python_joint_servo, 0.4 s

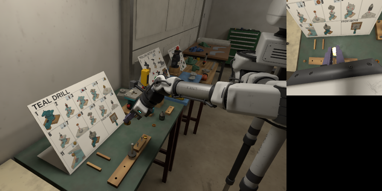R joints -108 104 97 134 116 49 -55, 629 263 167, 59 15 -79, 25 -97 0, 12. Torso joints 668. Base. Camera 302 756 593, 41 -78 -47, -87 -49 5
arm.servo_j([-1.883, 1.823, 1.695, 2.347, 2.020, 0.847, -0.955])
arm.gripper.move(0.012)
torso.move(0.668)
base.move(0.000, 0.000, 0.000)

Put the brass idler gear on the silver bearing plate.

arm.servo_j([-1.662, 1.839, 1.643, 2.361, 2.027, 0.933, -1.094])
arm.gripper.move(0.000)
